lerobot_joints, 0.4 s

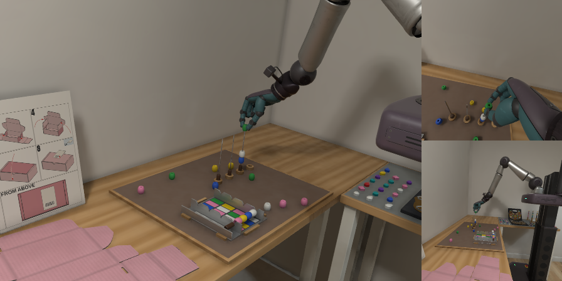R joints 8 59 -9 97 -60 -29 73, 619 -44 177, 7 37 -93, 98 -17 0, 4, tips 16 33 124, 17 59 125, 6 45 63, -10 43 56, -22 42 51. Torso joints 882. Base. Camera -160 971 593, 63 -69 -35, -71 -69 9
{"j1.pos": 8.1, "j2.pos": 58.6, "j3.pos": -8.8, "j4.pos": 97.1, "j5.pos": -59.7, "j6.pos": -29.3, "j7.pos": 72.8, "grip.pos": 4, "thumb_x.pos": 16.0, "thumb_y.pos": 32.9, "thumb_z.pos": 124.2, "index_x.pos": 17.0, "index_y.pos": 59.3, "index_z.pos": 125.4, "middle_x.pos": 6.1, "middle_y.pos": 44.8, "middle_z.pos": 62.6, "ring_x.pos": -10.2, "ring_y.pos": 42.6, "ring_z.pos": 55.6, "little_x.pos": -21.9, "little_y.pos": 42.0, "little_z.pos": 51.0, "t1.pos": 881.7, "forward.pos": 0.0, "left.pos": 0.0, "turn_left.pos": 0.0}

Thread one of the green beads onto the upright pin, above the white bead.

{"j1.pos": 6.9, "j2.pos": 63.3, "j3.pos": -10.3, "j4.pos": 94.9, "j5.pos": -55.6, "j6.pos": -31.5, "j7.pos": 70.1, "grip.pos": 0, "thumb_x.pos": 17.3, "thumb_y.pos": 47.7, "thumb_z.pos": 119.6, "index_x.pos": 18.1, "index_y.pos": 44.5, "index_z.pos": 119.6, "middle_x.pos": 6.0, "middle_y.pos": 44.3, "middle_z.pos": 62.9, "ring_x.pos": -10.3, "ring_y.pos": 42.9, "ring_z.pos": 55.2, "little_x.pos": -21.2, "little_y.pos": 41.2, "little_z.pos": 51.7, "t1.pos": 882.2, "forward.pos": -0.1, "left.pos": 0.0, "turn_left.pos": 0.0}
